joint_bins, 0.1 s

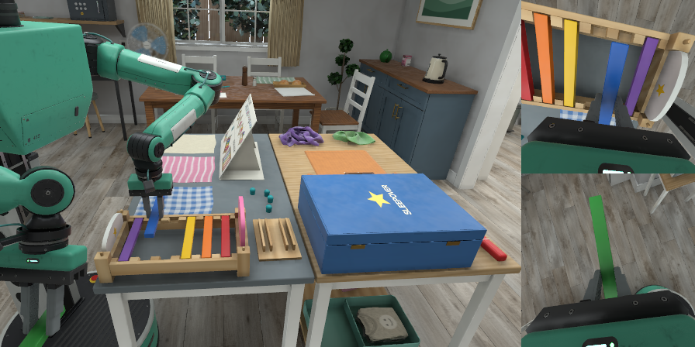R joints 103 73 -119 118 -115 90 -53, 488 -485 231, 7 -43 -90, -98 -17 0, 24. L joints 78 13 -103 108 -107 80 26, 427 -39 128, 0 1 -100, -95 -32 0, 24. Torso joints 722. Base. Camera 872 -750 688, -17 87 -47, 98 21 4

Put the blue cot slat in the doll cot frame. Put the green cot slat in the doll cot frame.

128 128 128 128 128 128 128 0 126 124 125 124 125 126 129 0 128 128 128 128
